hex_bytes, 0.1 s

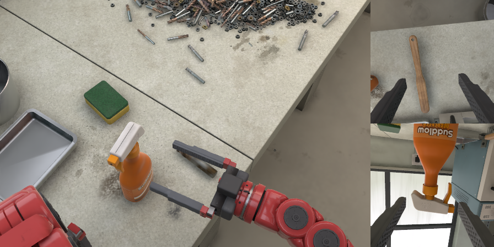R -32 731 351, -90 0 43, -43 0 -90, 80. L -180 701 153, 0 100 0, -58 0 -81, 80. Camera 907, 0 86 52, 100 0 0

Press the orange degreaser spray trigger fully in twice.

8298268CB800800800000800801800800800800000
